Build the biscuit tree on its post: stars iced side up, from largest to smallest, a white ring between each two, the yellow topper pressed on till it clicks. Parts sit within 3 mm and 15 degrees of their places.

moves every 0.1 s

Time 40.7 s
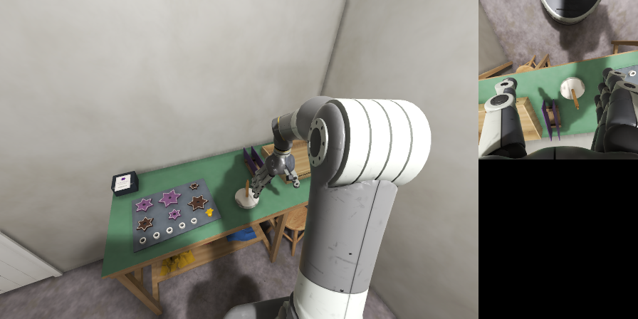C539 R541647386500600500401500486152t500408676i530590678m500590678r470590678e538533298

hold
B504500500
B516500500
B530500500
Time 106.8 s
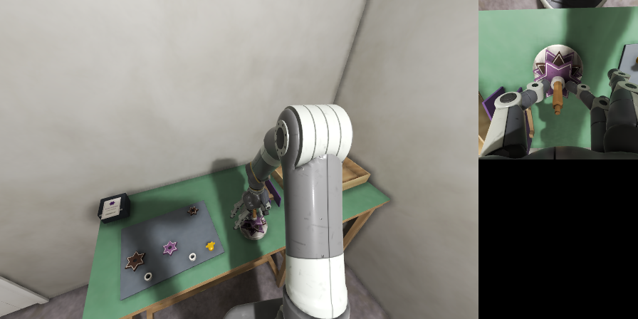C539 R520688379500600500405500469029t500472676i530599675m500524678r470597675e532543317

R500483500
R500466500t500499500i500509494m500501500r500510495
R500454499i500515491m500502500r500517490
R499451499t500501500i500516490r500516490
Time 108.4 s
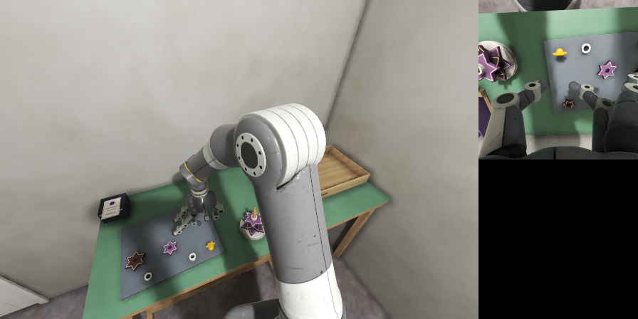C539 R465673361501600500404500471040t500467676i530623659m500531678r470619662e516538305

R452514485r500503497
R452514485r500503497
R453514485501501501500r500503497
R453514484r500503497
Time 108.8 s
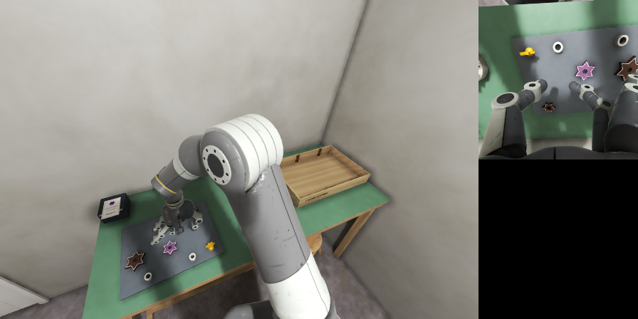C539 R444679355501600500404501472040t500467676i530623659m500531678r470617664e503544308

R452513484500500501500
R452513484
R452514485
R452514484
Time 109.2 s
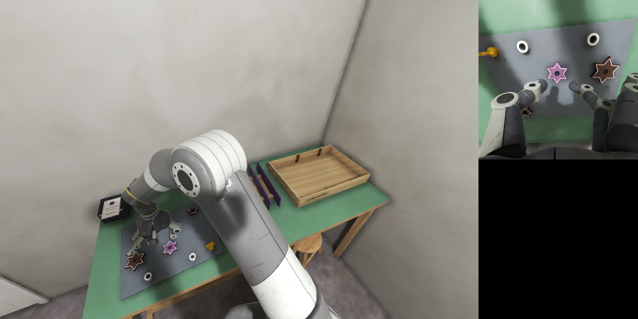C539 R425685349500600500404500471040t500467676i530623659m500531678r470616665e490552310

R453514484
R453514485r500506495
R453515485500501501500
R454516485
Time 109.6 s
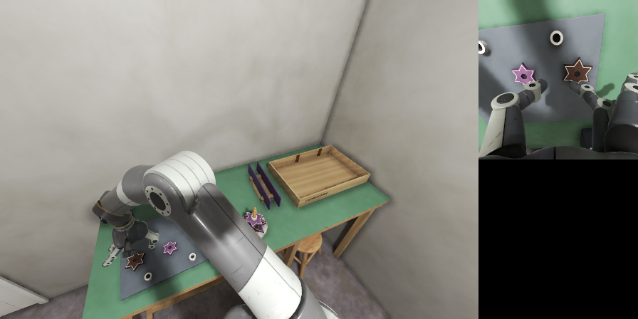C539 R401692341501600499404500473040t500467676i530623659m500531678r470618663e476563310

R463517488r500505496
R474516491r500505496
R487509496r500505496
R496502499r500504496
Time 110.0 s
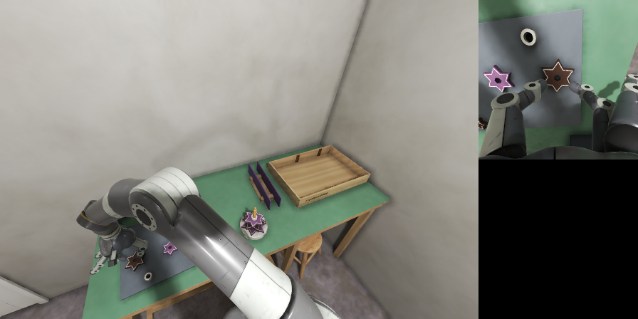C539 R391698338501600500404500472040t500467676i530623659m500531678r470622659e467573309

hold
hold
hold
hold
R501508500
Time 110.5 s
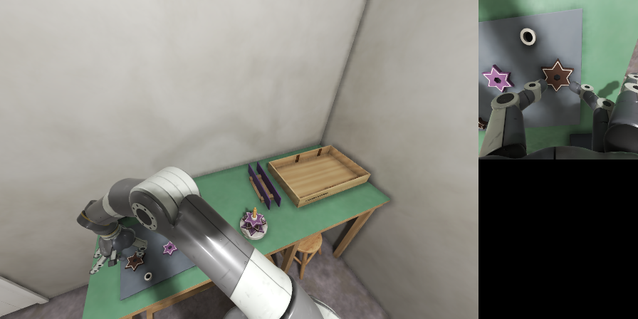C539 R391697338500600500404500472040t500467676i530623659m500531678r470624657e467572309

R501515500
R500517500
R500514500t500504500i500502498m500496500
R500508500t500505500m500495500
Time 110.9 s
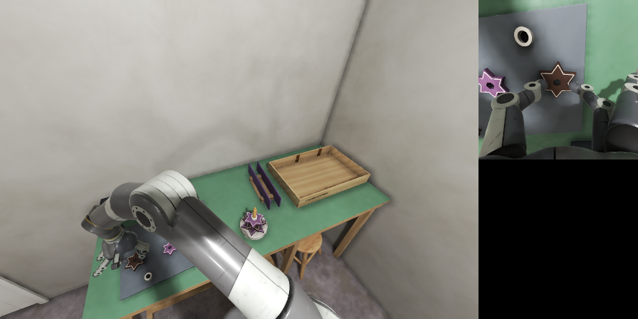C539 R391703338500600500404500472040t500467676i530623659m500531678r470624657e465576310

R500503500t500505500m500495500
Rt500505500m500495500
Rt500506500m500499500
hold
Rt500502499m500497499
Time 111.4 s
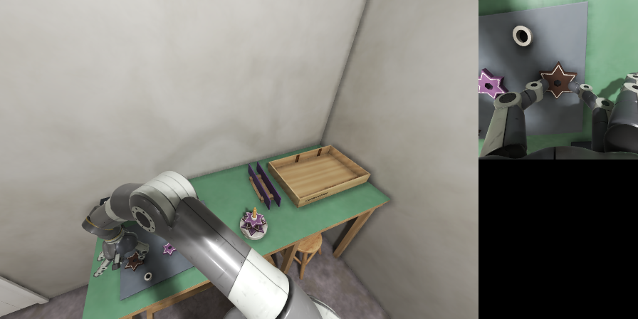C539 R391704338500600500404500472036t500470677i530622659m500530679r470624657e465576310

Rt500506498i500501499m500489497r500498502
Rt500511496i500497502m500480494r500493506
Rt500515495i500493505m500475492
Ri500492506m500476492r500492506
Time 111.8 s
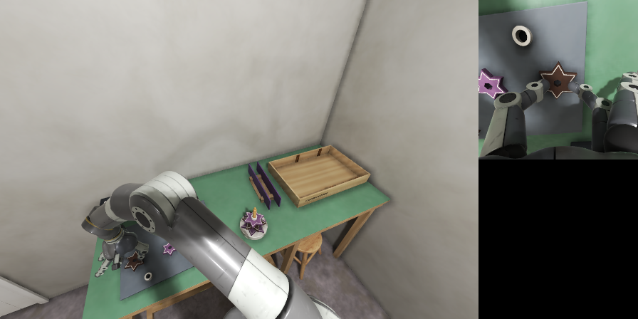C539 R391704338500600500404500472034t500471676i530618663m500529679r470621660e465576310

Ri500495504r500492506
R501498500i500498501r500492506
R502493500r500492505
R503481501i500499500r500492505
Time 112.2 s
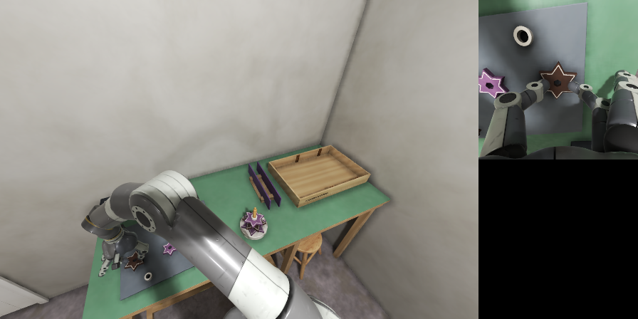C539 R391704338500600500404500472034t500471676i530609670m500529679r470612667e466575310

R506470502i500495503r500492505
R517463505i500493504r500492505
R529462509i500493504r500492505
R540468513
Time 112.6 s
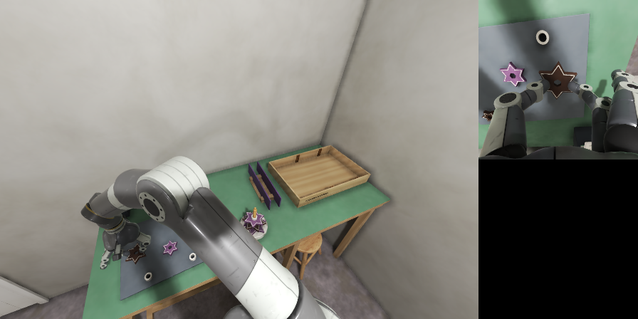C539 R398688340499600500404499472034t500471676i530603673m500529679r470601674e475564308

R546476516i500496502r500496502
R549483517500499499500e530474498
R551488516
R552490516i500497501r500499500
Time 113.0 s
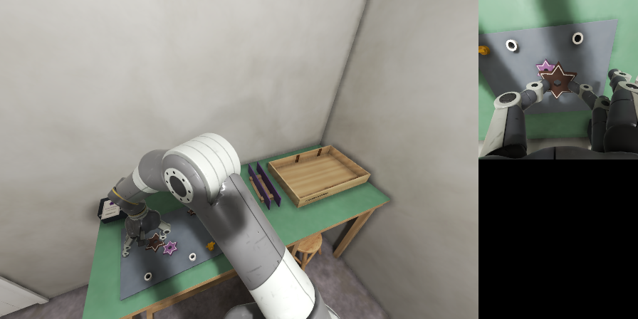C539 R420680347499600501404499471034t500471676i530599675m500529679r470597676e489551308

R552491517
R551491517
R551491516i500497501r500498500
R551491516
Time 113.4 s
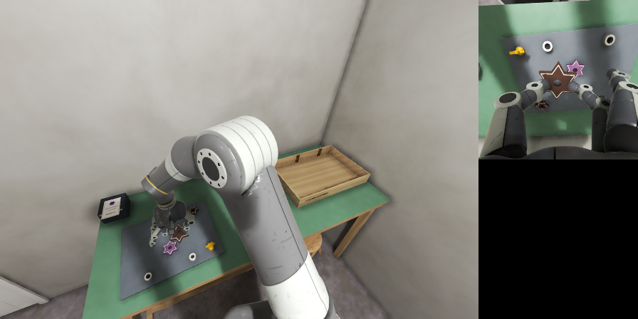C539 R443676354499600500404499471034t500471676i530596676m500529679r470596676e503543307

R551491517
R551491517500499499500
R551491516
R551491516
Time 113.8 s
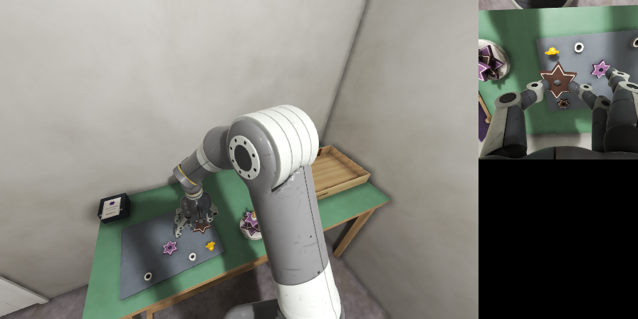C539 R462672361499600501405499470034t500471676i530594676m500529679r470594676e515538304

R551491517
R551491517
R551491516
R551491516
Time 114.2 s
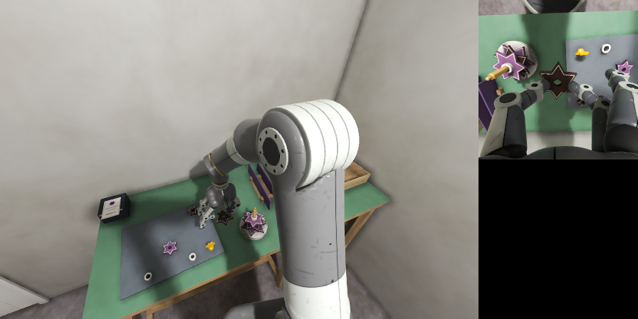C539 R488668369499600500405500470034t500471676i530594676m500529679r470594676e524535302

R550491517500499499500
R550491517
R549491516
R543492514
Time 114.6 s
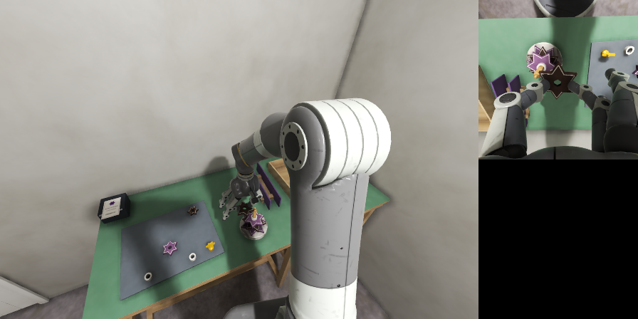C539 R511664376500600500405500469034t500471676i530594676m500529679r470594676e531534301

R534494510
R519497505
R506499502
hold
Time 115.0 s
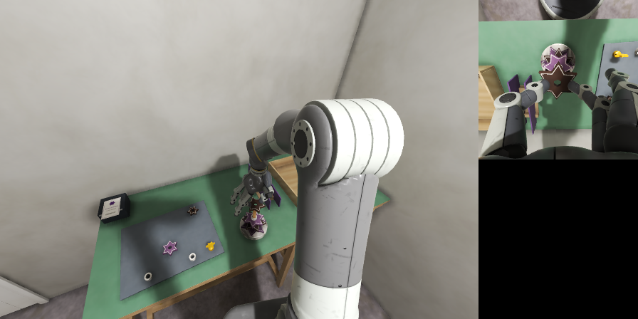C539 R520662379500600500405500469034t500471676i530594676m500529679r470594676e534534301

hold
R499506500
R499511500
R499512500
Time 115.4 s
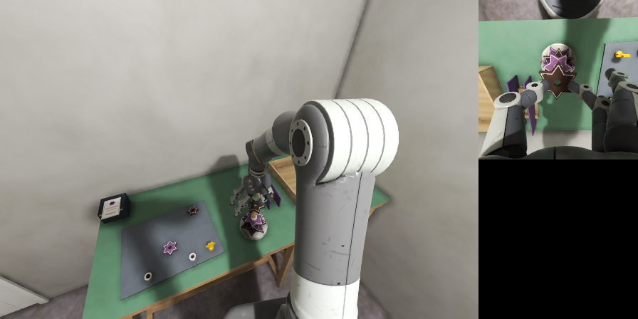C539 R520665379500600500405500469034t500471676i530594676m500529679r470594676e534535302

R500511500
R501510500
R500509500
R500509500
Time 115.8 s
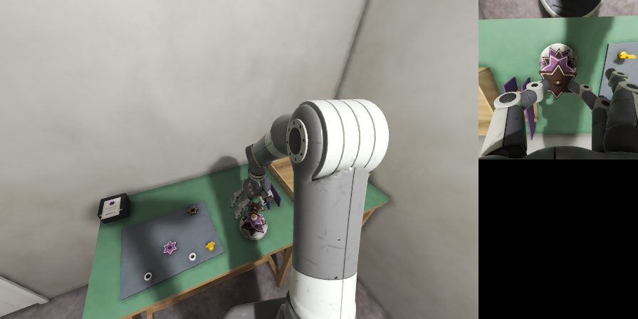C539 R520669379500600500405500469034t500471676i530594676m500529679r470594676e533536305

R500510499
R500514500
R500518501e496506512
R500521500e495507514
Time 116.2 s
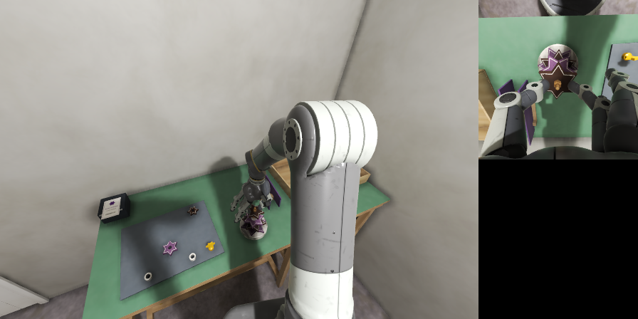C539 R520675379500600500405500469034t500471676i530594676m500529679r470594676e533538309

R500521500e497508514
R500516500
R500510500i500501500m500477492r500501500
R500505500t500509497i500508496m500483494r500508497
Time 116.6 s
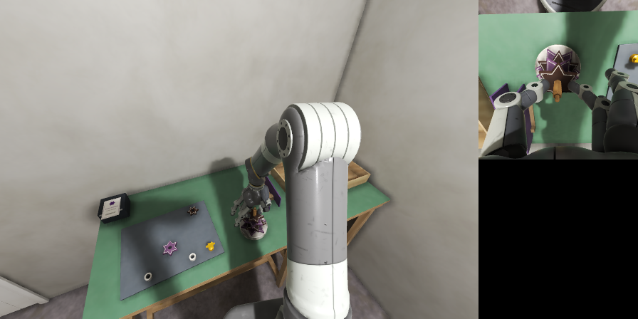C539 R520683379500600500405500469034t500471676i530594676m500529679r470594676e532540314

R500503500t500500499i500520489m500495498r500520490
Rt500493500i500522487m500503499r500523487
Rt500492500i500516489m500505499r500518488
Rt500492500i500513489m500506500r500509493
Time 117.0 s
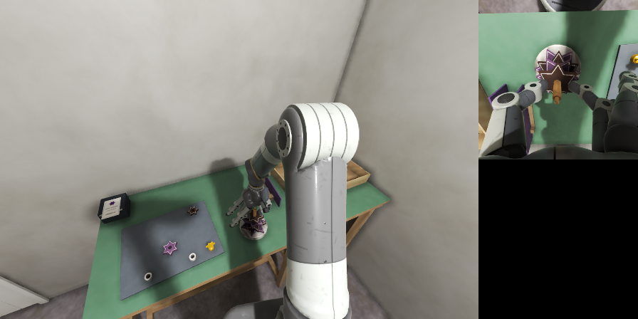C539 R520684379500600500405500469040t500467676i530616664m500531678r470616664e532541314

Rt500496500i500509492m500504500r500505496
R500497500m500501500r500505495
R500481500i500503498r500505496
R500464500
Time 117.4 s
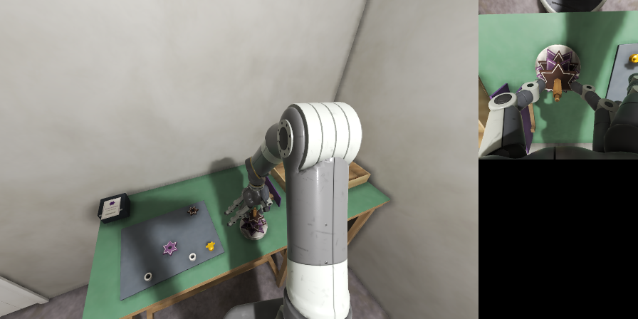C539 R520682379500600500405500469047t500463676i530624657m500534678r470621661e532539312

R499453498r500503497
R495451497499500500500t500504500m500496500r500503497
R480466490r500503497
R463486481t500504500m500496500
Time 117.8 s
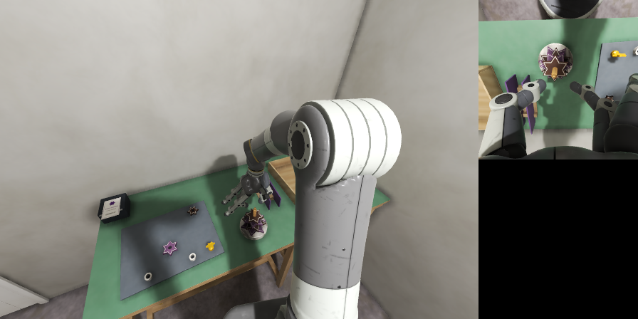C539 R516662377500600501405500469042t500466676i530625657m500532678r470620661e532533299

R454503477t500504500m500496500
R453512476t500501500
R454516476t500506499i500496504m500491498r500501499
R454517476t500501500i500499500m500498500r500504496
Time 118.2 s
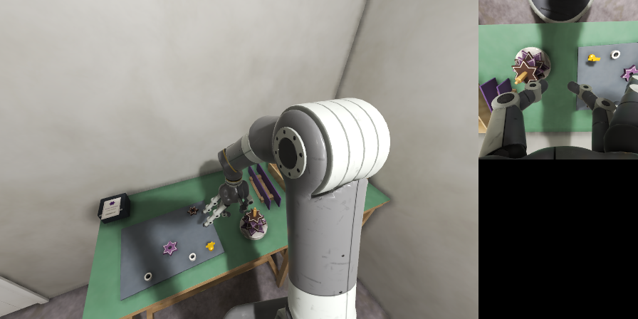C539 R495665366501600500405501469035t500469675i530624657m500527677r470621661e527533297

R454517475t500507499i500497503m500491498r500501499
R454516476t500500501i500502498m500503502r500505496
R454515476m500503501
R454516476
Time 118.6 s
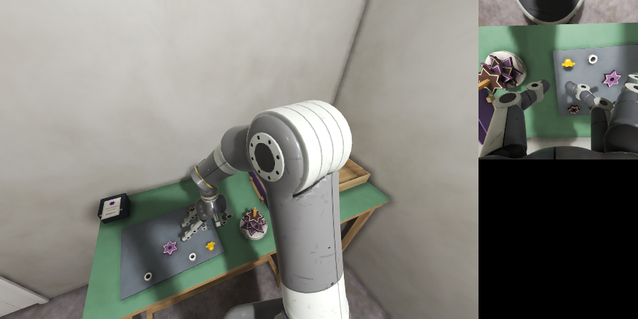C539 R477672357501600500405501470028t500472675i530623658m500523677r470620661e519535300

R454516476i500504497r500504496
R454516475
R454516475i500503497
R454516476r500504496
